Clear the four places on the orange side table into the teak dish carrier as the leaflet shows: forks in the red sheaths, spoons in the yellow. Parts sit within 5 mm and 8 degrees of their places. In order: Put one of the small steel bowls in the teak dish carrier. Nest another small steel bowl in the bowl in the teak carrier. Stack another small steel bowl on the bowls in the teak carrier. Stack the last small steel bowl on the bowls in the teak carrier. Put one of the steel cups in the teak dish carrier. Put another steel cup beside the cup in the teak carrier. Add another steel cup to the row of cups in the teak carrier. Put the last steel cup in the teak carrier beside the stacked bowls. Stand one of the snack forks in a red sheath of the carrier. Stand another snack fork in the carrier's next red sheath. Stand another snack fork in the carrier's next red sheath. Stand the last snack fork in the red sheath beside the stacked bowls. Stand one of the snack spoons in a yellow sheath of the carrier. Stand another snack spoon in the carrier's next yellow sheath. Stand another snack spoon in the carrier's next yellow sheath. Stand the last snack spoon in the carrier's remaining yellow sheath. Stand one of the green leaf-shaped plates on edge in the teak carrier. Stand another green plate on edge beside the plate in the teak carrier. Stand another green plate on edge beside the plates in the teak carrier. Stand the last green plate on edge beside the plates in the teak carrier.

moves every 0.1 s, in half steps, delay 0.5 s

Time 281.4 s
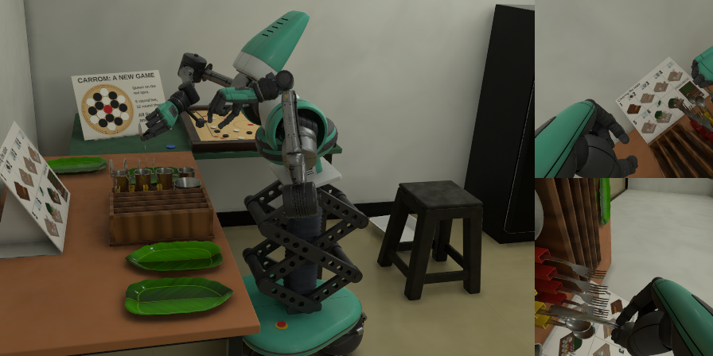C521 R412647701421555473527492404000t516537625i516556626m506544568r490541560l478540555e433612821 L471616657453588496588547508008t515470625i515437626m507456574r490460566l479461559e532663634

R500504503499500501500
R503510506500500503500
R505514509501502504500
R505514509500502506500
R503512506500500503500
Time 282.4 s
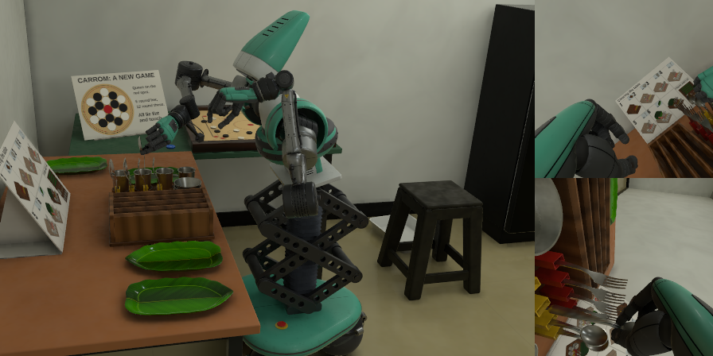C521 R413656700419552473527492404000t516537625i516556626m506544568r490541560l478540555e431619819 L471616657453588496588547508008t515470625i515437626m507456574r490460566l479461559e532663634

hold
hold
R503516500498500504500
R506532500498500507500
R504542502498500507500
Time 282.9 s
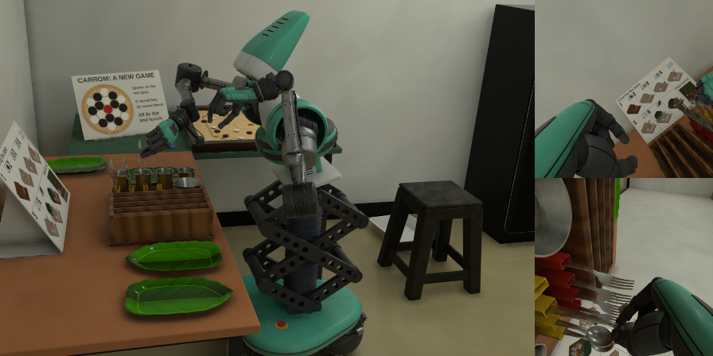C521 R413658700419552473527492404000t516537625i516556626m506544568r490541560l478540555e431620819 L471616657453588496588547508008t515470625i515437626m507456574r490460566l479461559e532663634

R504544502
R504542502500500503500
R504536502e497520497
R504526502e499512496
R503514500
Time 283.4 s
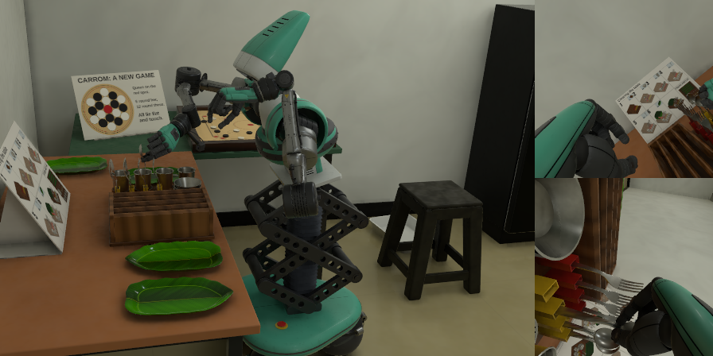C521 R413663700417549472527492404000t516537625i516556626m506544568r490541560l478540555e430623819 L471616657453588496588547508008t515470625i515437626m507456574r490460566l479461559e532663634

R504506502
hold
R497500500
R490500498
R490500498
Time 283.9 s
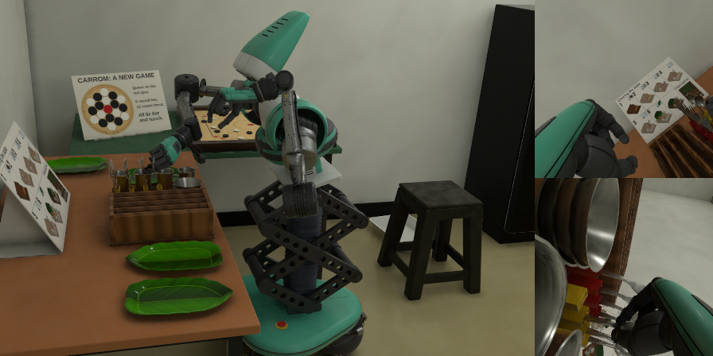C521 R414672700417547472528492404000t516537625i516556626m506544568r490541560l478540555e429631818 L471616657453588496588547508008t515470625i515437626m507456574r490460566l479461559e532663634

R493500498
R496498498
hold
hold
R500500500
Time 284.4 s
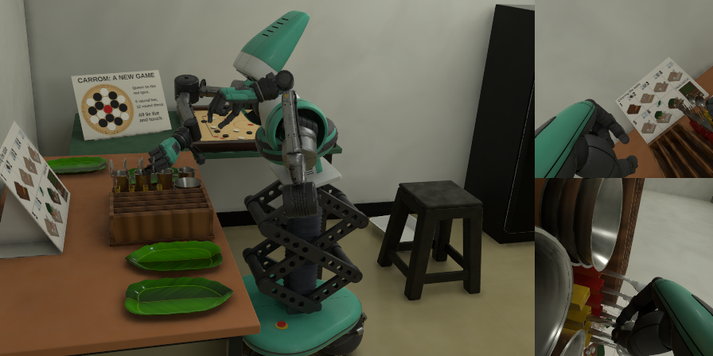C521 R413673700417547472528492404000t516537625i516556626m506544568r490541560l478540555e429631818 L471616657453588496588547508008t515470625i515437626m507456574r490460566l479461559e532663634

hold
R508500503
R514502503499500501500
R511502503
R504502502
R494502500
R489502497
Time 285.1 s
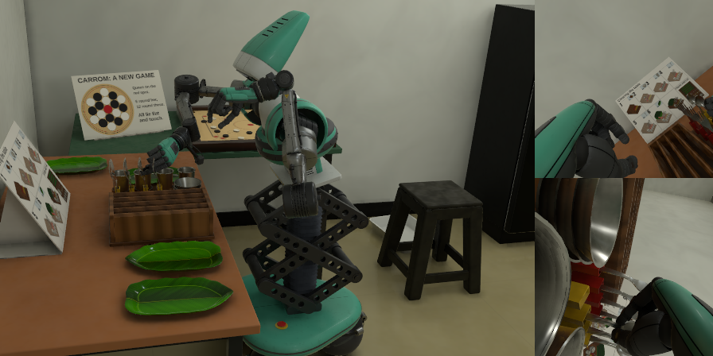C521 R413673700417547472528492404000t516537625i516556626m506544568r490541560l478540555e429631818 L471616657453588496588547508008t515470625i515437626m507456574r490460566l479461559e532663634

R489500497
R493500498
R494500500
R497500500
hold
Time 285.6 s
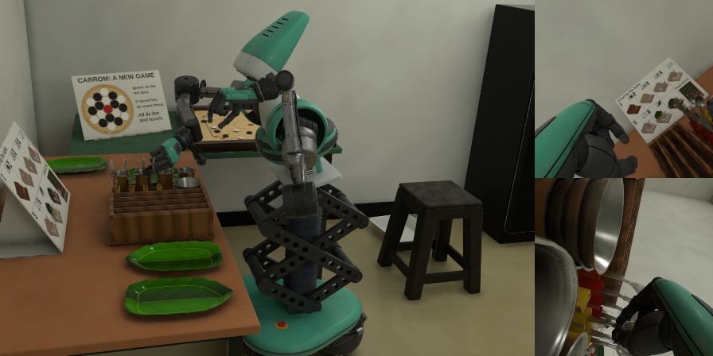C521 R414673700416547472528492404000t515537625i516556626m506544568r490541560l478540555e429632818 L471616657453588496588547508008t515470625i515437626m507456574r490460566l479461559e532663634

hold
Rt501503499i500497499
Rt500501500i500499500
Rt500499500i500501500
Rt500498500i500502500
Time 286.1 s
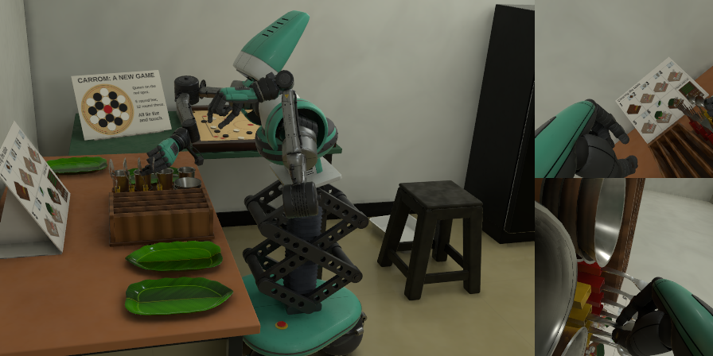C521 R412673700416547472528492404000t515537625i516556626m506544568r490541560l478540555e429632818 L471616657453588496588547508008t515470625i515437626m507456574r490460566l479461559e532663634

Rt500498500i500502500
Rt501497500i500503500
Rt500494499i499506499m500500502r500500502l500500502
Ri499505499l500499503
Rt500497500m500500502
Rt500499500m500500502r500500502l501499503
R507496502m500500502r500500502
